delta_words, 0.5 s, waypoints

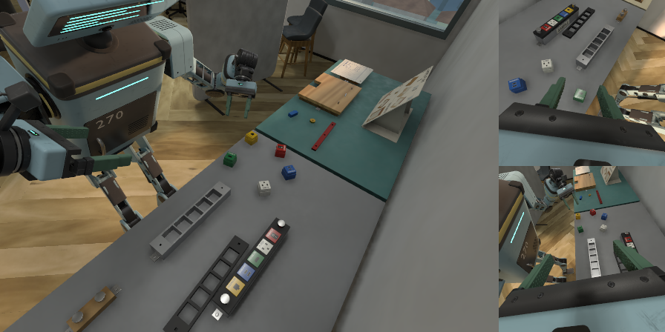R -235 339 333, 46 55 69, 84 -3 -54, 110. L 11 572 784, -11 65 -75, -97 8 21, 60. Base. Camera 805, 8 74 67, 99 -10 0

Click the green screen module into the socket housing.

L left 8 down 149 near 42 tipaway 10 cw 10 tipleft 2
